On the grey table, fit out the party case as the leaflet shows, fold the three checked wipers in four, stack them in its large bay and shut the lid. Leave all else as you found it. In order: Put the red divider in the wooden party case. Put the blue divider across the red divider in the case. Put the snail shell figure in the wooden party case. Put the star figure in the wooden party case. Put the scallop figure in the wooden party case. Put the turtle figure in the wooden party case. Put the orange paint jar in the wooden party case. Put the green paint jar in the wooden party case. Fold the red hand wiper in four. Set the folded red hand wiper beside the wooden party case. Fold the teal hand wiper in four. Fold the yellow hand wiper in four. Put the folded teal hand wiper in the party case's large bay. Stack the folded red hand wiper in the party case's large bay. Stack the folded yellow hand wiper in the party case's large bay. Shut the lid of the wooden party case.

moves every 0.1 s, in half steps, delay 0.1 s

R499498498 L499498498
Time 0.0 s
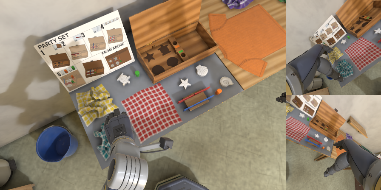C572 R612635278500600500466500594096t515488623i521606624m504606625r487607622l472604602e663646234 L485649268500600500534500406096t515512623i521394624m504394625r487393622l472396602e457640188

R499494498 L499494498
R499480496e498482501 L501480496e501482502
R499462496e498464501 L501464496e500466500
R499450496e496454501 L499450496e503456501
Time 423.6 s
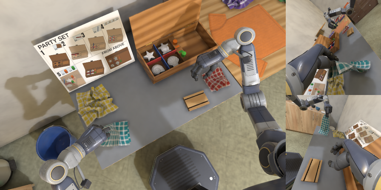C572 R564690335486592463403480485029t515524624i523569625m507569625r490540566l479539559e623696307 L460686270513591539426535443000t515461626i526451625m508449627r490457556l478458551e455691178

L553470527498504507500
L553470529498504507500
L553472529500502506500
L553472529500502506500e483470531
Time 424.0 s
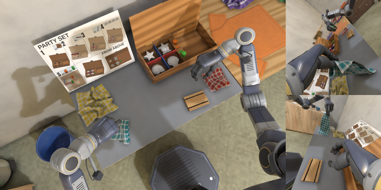C572 R564690335486592463403480485029t515524624i523569625m507569625r490540566l479539559e623696307 L472680277510593537423530444000t515461626i526451625m508449627r490457556l478458551e451686184

L553472529499504504500e482462537
L553472529497504505500
L553476529498502507500
L555482529500502506500
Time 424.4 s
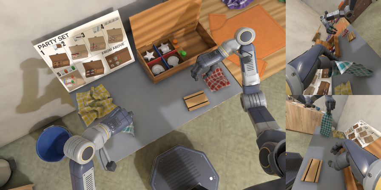C572 R564690335486592463403480485029t515524624i523569625m507569625r490540566l479539559e623696307 L483674284506593535420526446000t515461626i526451625m508449627r490457556l478458551e447678192

L556486530499504504500
L556490530e496470545
L557494532499502503500
L557498532
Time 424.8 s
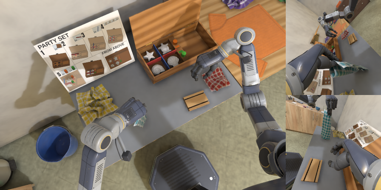C572 R564690335486592463403480485029t515524624i523569625m507569625r490540566l479539559e623696307 L495672291504594534418523447000t515461626i526451625m508449627r490457556l478458551e446672201

L557500532501502502500
L556500530499502503500
L558500532499502503500e508476550
L558500532501502502500e513474553
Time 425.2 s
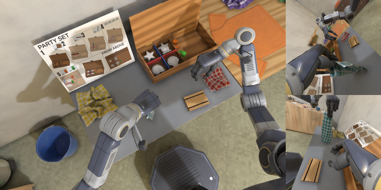C572 R564690335486592463403480485029t515524624i523569625m507569625r490540566l479539559e623696307 L507672298503595532417520448000t515461626i526451625m508449627r490457556l478458551e447668213

L556500530501502502500e514478550
L554498531499502503500
L551500528499502503500
L546498525
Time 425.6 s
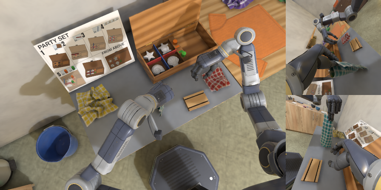C572 R564690335486592463403479485029t515524624i523569625m507569625r490540566l479539559e623696307 L519672305501595531416518449000t515461626i526451625m508449627r490457556l478458551e450662224

L535498518501502502500
L525500511
L512500505
hold
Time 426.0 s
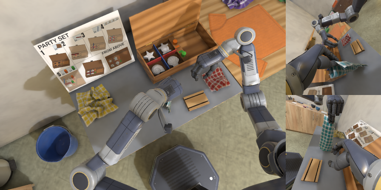C572 R564690335486592463403479485029t515524624i523569625m507569625r490540566l479539559e623696307 L526672310501595531415517450000t515461626i526451625m508449627r490457556l478458551e453660232

hold
hold
hold
L499498496
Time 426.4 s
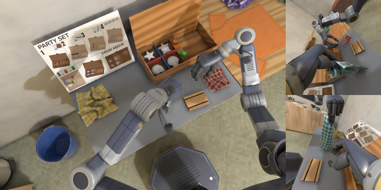C572 R564690335486592463403479485029t515524624i523569625m507569625r490540566l479539559e623696307 L526672310501595531415517450000t515461626i526451625m508449627r490457556l478458551e454660232

L497500497
L497500497
hold
hold
